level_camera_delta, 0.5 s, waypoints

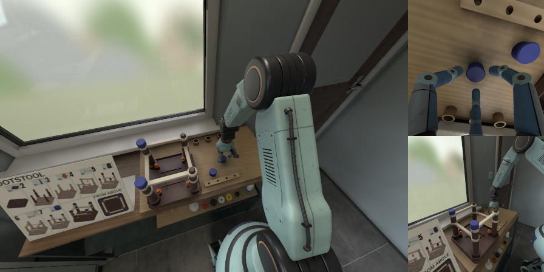R 112 685 449, 0 100 0, -100 0 1, 55, tips 0 -36 146, 31 18 146, -30 17 147. Base. Camera 743, 0 75 66, 100 0 0

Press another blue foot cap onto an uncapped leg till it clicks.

R501518500500499499485t500507501i494497501m509495500 B500500500
